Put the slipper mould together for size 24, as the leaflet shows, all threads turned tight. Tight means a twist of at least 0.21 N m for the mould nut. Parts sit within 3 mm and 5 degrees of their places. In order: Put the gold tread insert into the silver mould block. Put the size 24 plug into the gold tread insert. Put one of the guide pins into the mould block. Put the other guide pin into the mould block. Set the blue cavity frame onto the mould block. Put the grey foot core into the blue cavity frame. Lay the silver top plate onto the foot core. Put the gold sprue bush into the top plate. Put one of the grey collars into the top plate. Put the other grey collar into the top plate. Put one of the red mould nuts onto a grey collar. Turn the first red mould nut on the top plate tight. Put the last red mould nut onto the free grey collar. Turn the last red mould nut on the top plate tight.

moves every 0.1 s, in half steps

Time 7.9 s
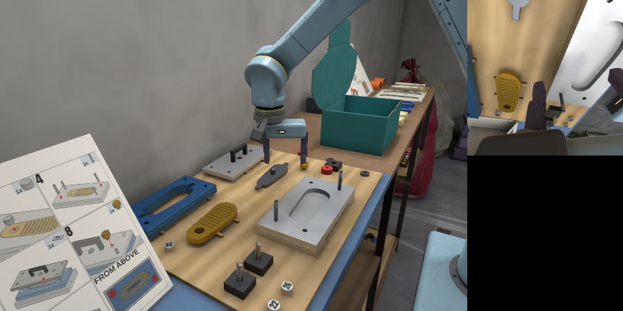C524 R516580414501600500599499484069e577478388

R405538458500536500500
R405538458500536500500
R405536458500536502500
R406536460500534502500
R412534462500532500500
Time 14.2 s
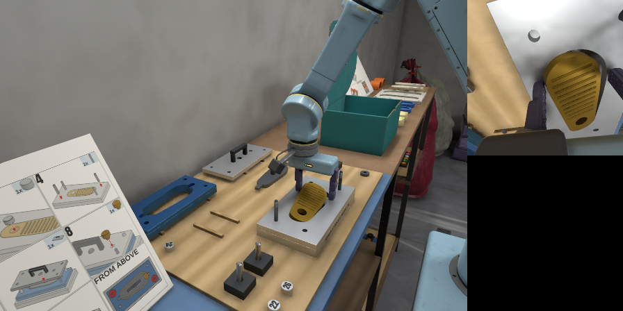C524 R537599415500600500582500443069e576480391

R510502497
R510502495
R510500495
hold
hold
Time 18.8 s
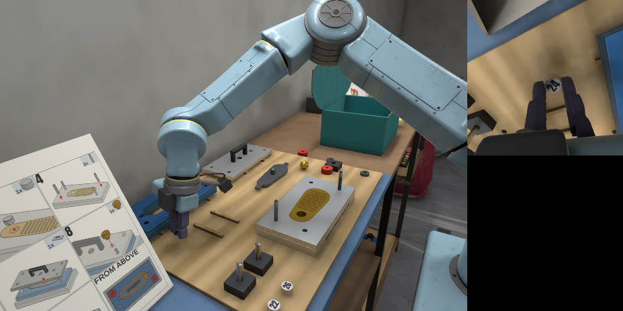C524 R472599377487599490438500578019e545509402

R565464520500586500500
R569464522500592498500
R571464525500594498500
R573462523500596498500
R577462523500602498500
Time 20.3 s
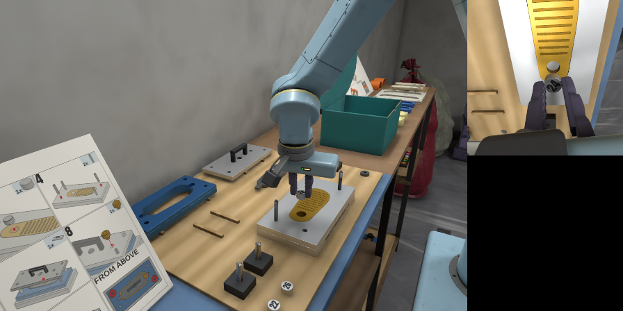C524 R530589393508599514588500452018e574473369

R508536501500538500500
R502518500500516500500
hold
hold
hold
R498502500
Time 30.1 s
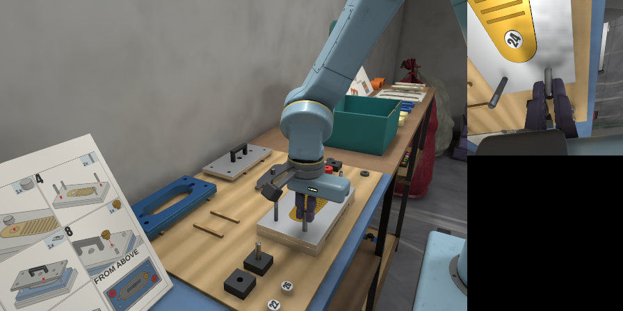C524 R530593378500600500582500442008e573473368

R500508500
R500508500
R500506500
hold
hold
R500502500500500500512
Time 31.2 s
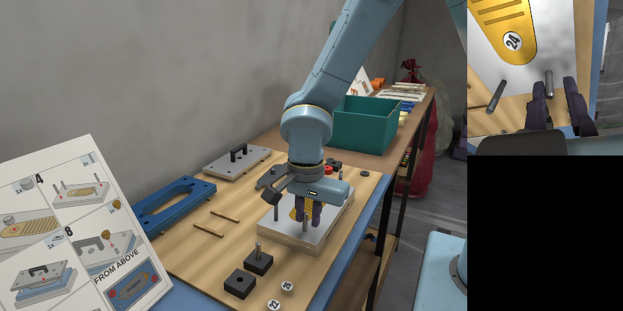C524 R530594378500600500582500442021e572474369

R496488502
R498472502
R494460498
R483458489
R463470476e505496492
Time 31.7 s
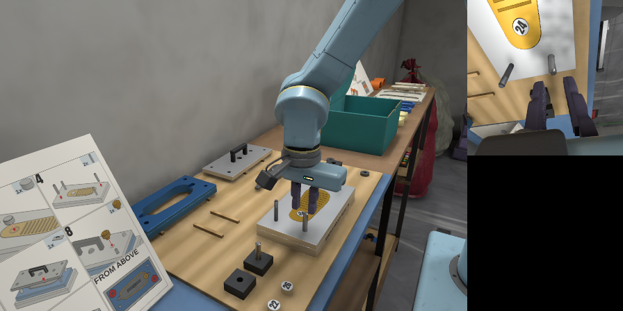C524 R527586377500600500582500442021e577471366

R440488460
R425504451
R423510449
R435508458
R452506471
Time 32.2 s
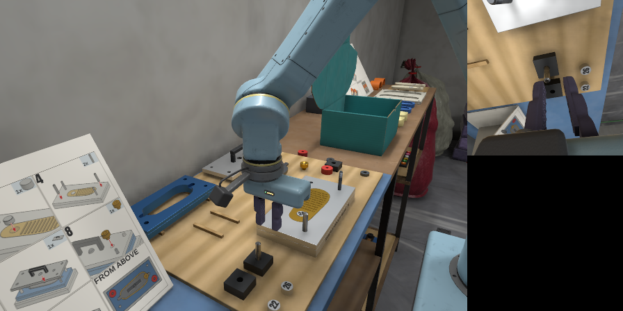C524 R510587366500600500582500442021e566475364

R469504482
R487502491
hold
hold
R500514500
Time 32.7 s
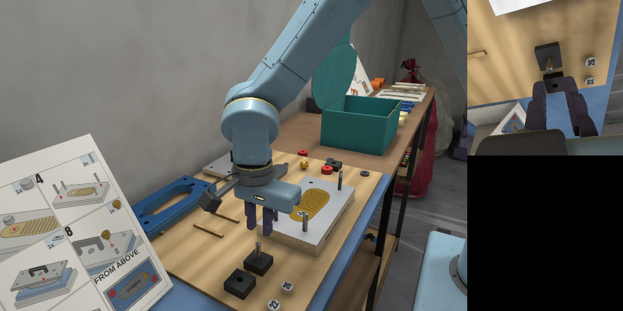C524 R506587364500600500582500442021e563477364

R498528500
R496538500
R498542500
R500540500
R500530500500500500491
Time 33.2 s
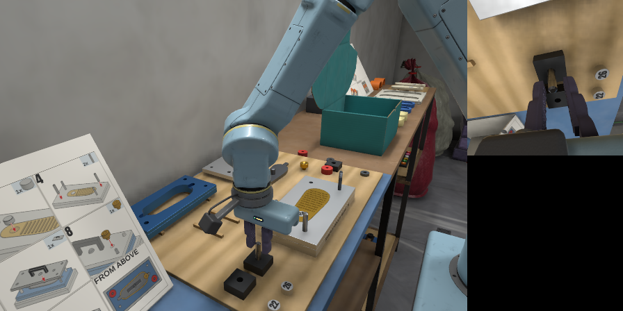C524 R505598364500600500582500442021e556481365

R502514498
R504504498
R504500498
hold
hold
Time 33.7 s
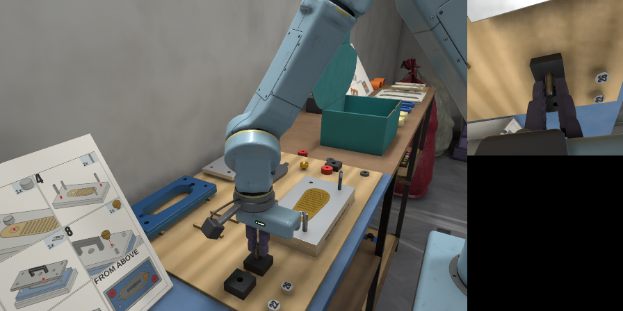C524 R506599363500600500582500442012e555482364

R500500500500500500488
hold
hold
hold
R500496500
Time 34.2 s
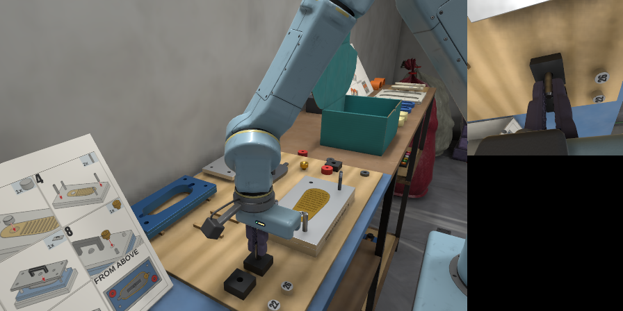C524 R506599363500600500582500442009e555482364

R500480500
R502460502
R509448517
R518444533
R531440552e563470518
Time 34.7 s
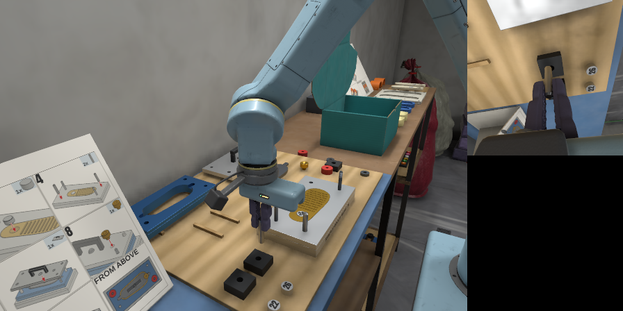C524 R508588367500600500582500442008e563477364

R540438569
R545442579
R549452581
R550478587
R552502592
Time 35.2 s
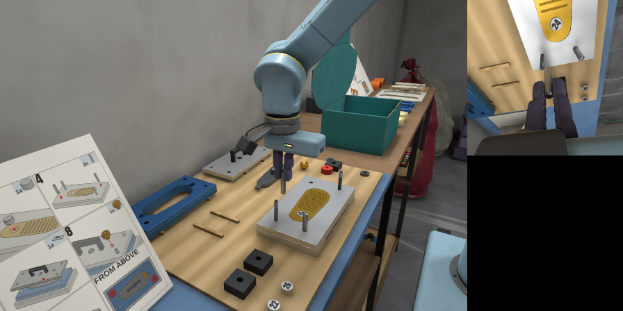C524 R521575388500600500582500442008e579470368

R552520594
R554528592
R552532592
R550530589
R548528587
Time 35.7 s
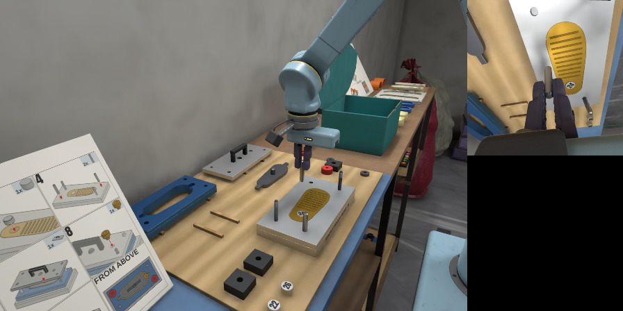C524 R537583415500600500582500442008e582473379

R545526579e513516551
R536522560
R525518542
R511508519
R504502506
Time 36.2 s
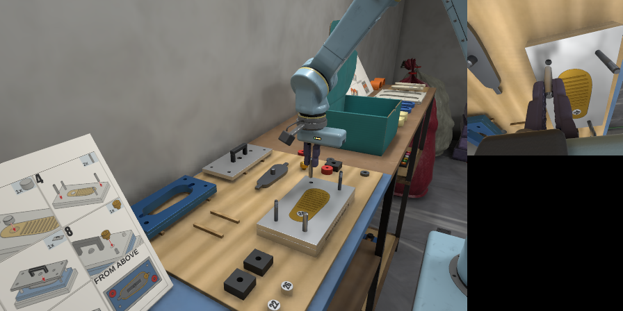C524 R544588427500600500582500442008e584476388

hold
R498500500
hold
R500504500
R500508500
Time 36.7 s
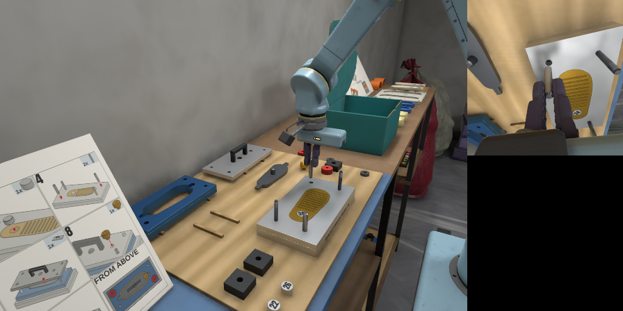C524 R544588427500600500582500442008e584476389

R502510500
R502510498
R502510498
R500508500
R500506500
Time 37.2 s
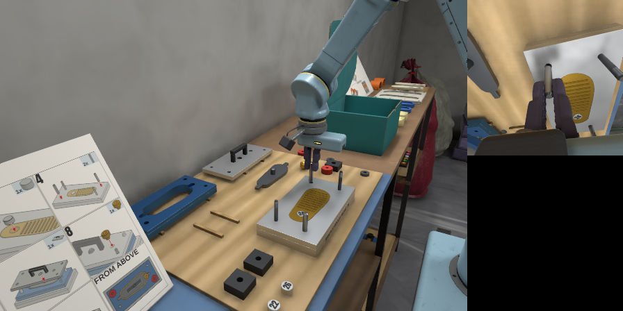C524 R544591427500600500582500442008e583477390

R502506500
R502506500
R500506500
R500506500
R500506500
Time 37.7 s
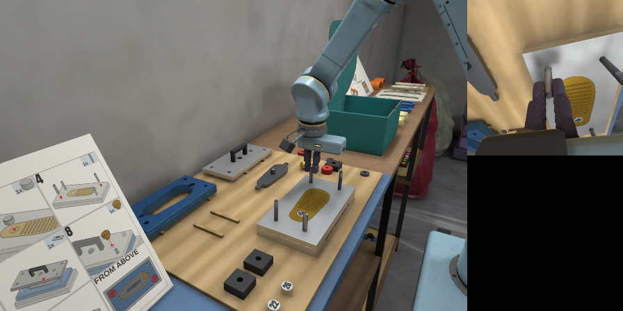C524 R545592427500600500582500442008e582478391

R500508500
R500508500
R500508500
R500508500
hold
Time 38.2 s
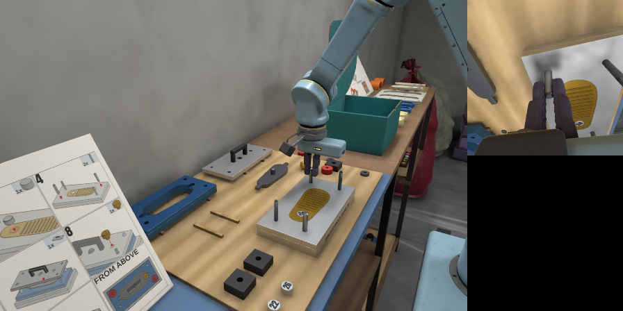C524 R545594427500600500582500442009e581479392

hold
R500502500500500500512
hold
hold
hold
hold
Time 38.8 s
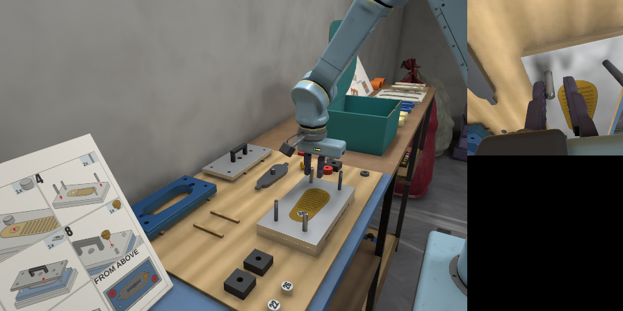C524 R545595427500600500582500442021e581479392

R498498502
R496492504
R496478502
R496464500
R486458497
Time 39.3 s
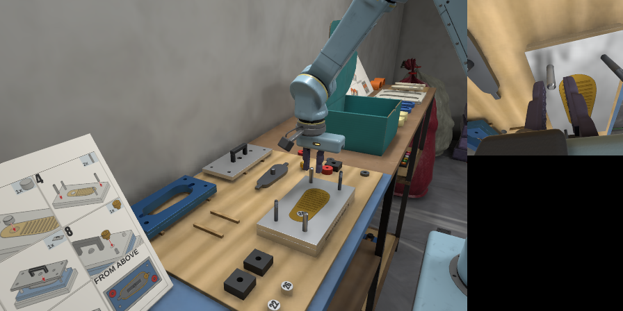C524 R544590427500600500582500442021e583477390

R468462494
R439482486
R415500480500498502518
R403510478
R401510478500500500500
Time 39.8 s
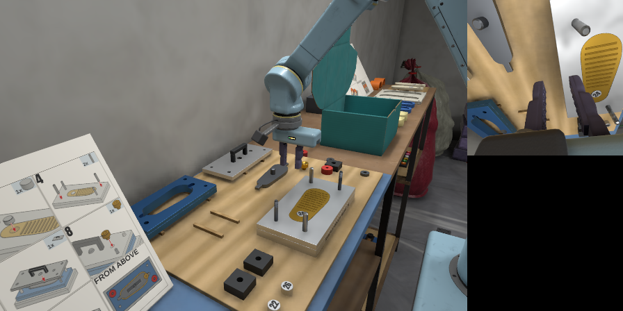C524 R529586424500600500582500443027e575479388

R401510478
R403512480
R403512478e443536508
R401512478e441540506
R401512480
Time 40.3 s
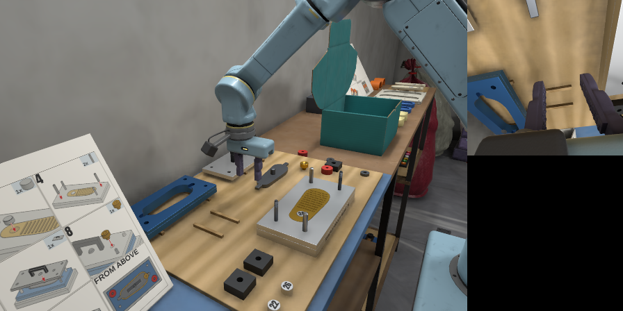C524 R499589418500600500582500442039e558489389

R401512478
R403510478
R403510480
R411510480500498502500
R419510481
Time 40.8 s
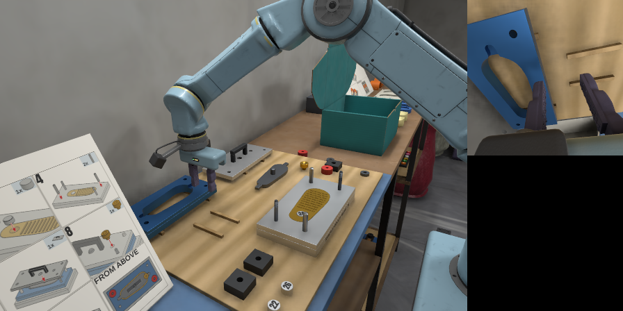C524 R473592412500600500582500443039e541502387

R437508486
R456506491
R478502497
hold
hold
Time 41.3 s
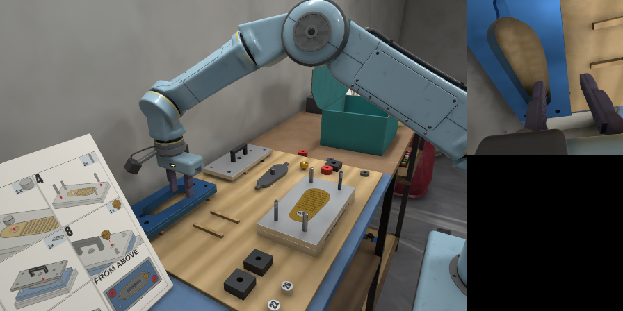C524 R463593410500600500582500443039e534510386

hold
R500512500
R500528502500502500500
R500540502500502498500
R500544500
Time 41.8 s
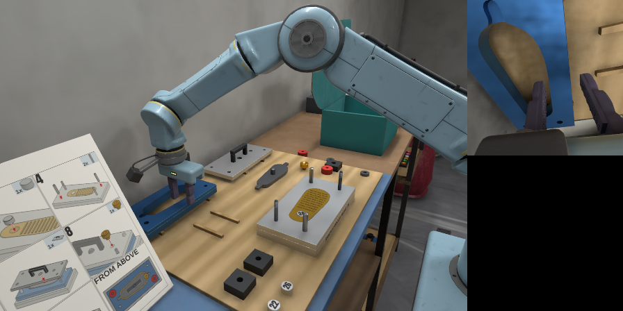C524 R463600411500600500582500442039e533512387

R500538500
R500530500500500500491
R502516498
R504506496
hold
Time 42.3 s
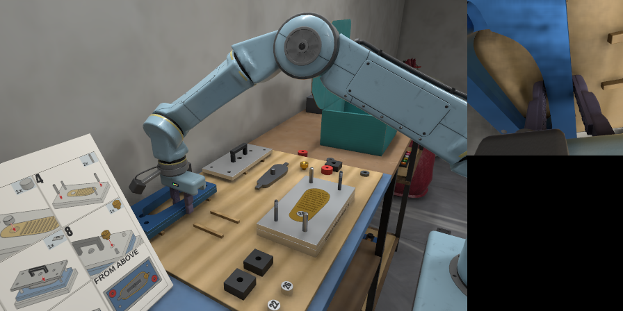C524 R464605410500600500582500442030e531515387

hold
hold
R500500498500500500489
hold
R500500500
hold
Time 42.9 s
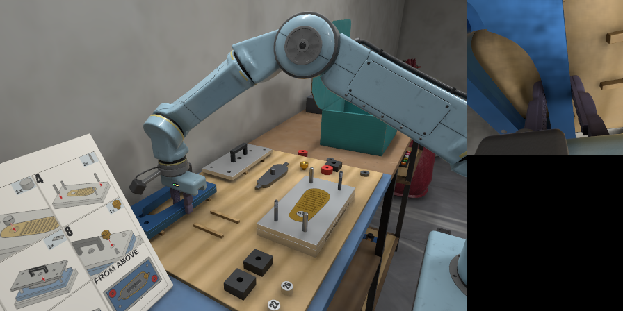C524 R464605410500600500582500442027e531514387

R500494502
R500484500
R512472499500500500490
R530462496e532458502
R557456494
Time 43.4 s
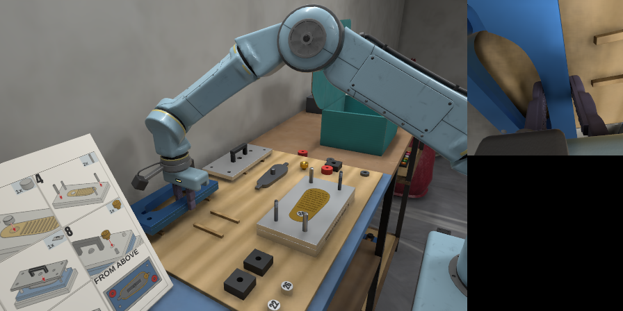C524 R467602409501600500582499442027e534510387

R579452491
R593452486
R597458486
R597462488
R597462488
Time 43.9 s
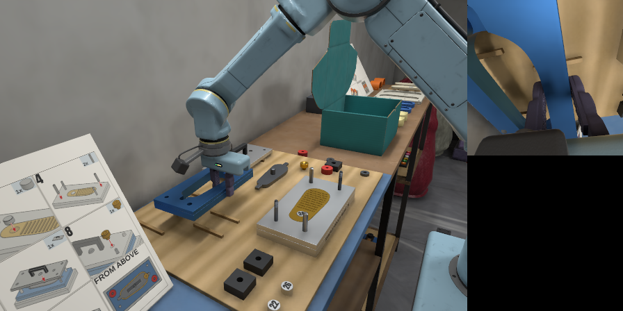C524 R491592406501600500582499442026e552491384

R597462486
R597462486
R597464486e577448481
R599470486e576454479
R601478488
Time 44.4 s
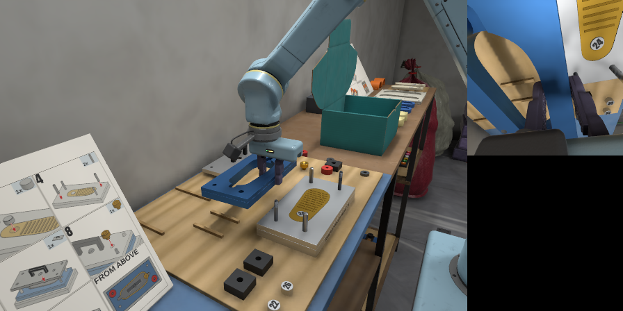C524 R514584402501600500582499443026e571476378

R601486486
R597492488
R593496490
R575498491
R551502493
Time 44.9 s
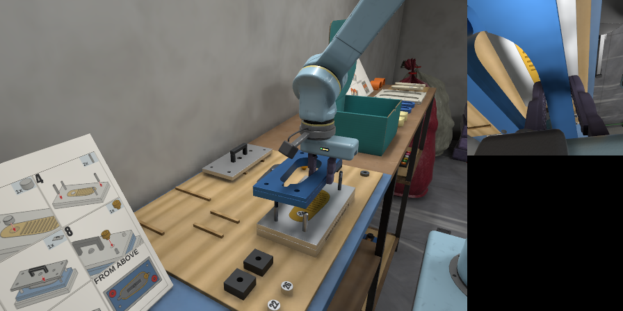C524 R542583398501600499582499442026e586469371

R526502498
hold
R502496498
hold
R500494500
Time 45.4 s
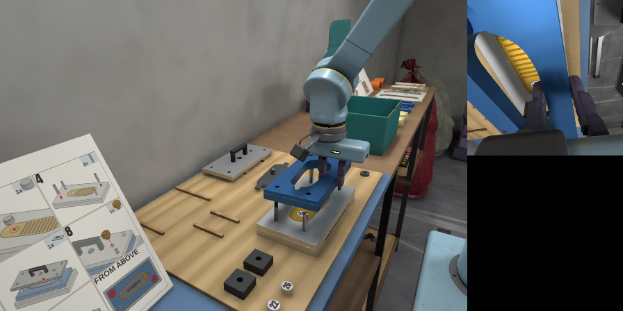C524 R546584398501600499582499442026e587469370

R500496500502500504500
R500500500506502504500
R500504500506504502500
R500504500506504502500
R500502502506504502500
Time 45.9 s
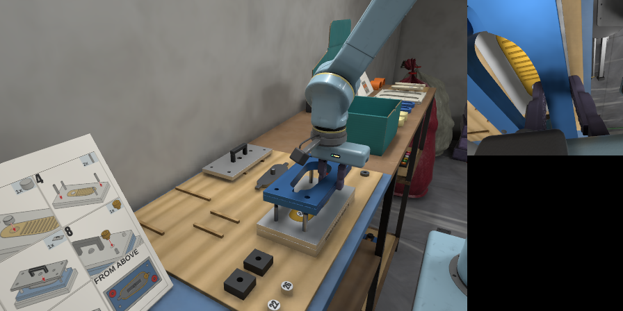C524 R546586398500600503580502440027e587469370

R500500500
hold
R500498500
R500498500
R500502500
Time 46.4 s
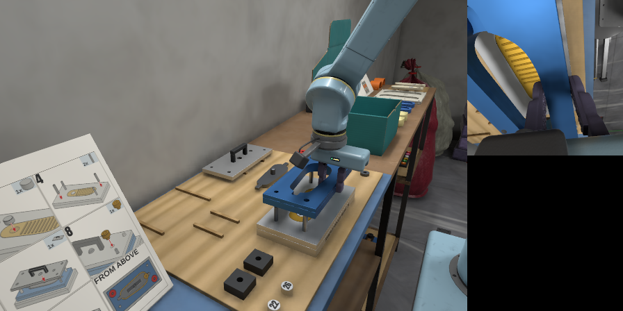C524 R546587398500600504580502440027e585469370

R500502500
R500502500
R500502500
R500502500
R500502500
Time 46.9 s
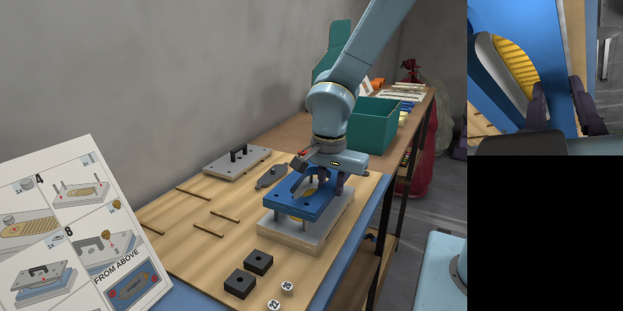C524 R546590398500600504580502440027e584470372

R498500500
hold
R498494498
R500496498
R502496498
